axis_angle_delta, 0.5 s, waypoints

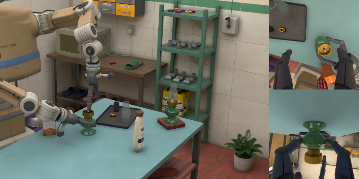R 483 139 787, 5 88 -47, -100 6 0, 61, tips 0 -39 146, 0 38 146. L 475 184 870, 0 0 -100, 55 -83 0, 126, tips 0 75 146, 0 -74 147. Base. Camera 1715 -988 1542, -61 71 -34, 75 66 3

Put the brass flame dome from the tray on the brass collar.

right position: 0.0 0.0 0.0; gripper: 4.6; thumb: 0.0 3.6 -1.1; index: 0.0 -4.9 -2.0
left position: -0.5 2.9 1.9; rotation: 0.00 0.00 1.00 15.0; gripper: 9.5; thumb: 0.0 -1.8 0.0; index: 0.0 2.1 0.0
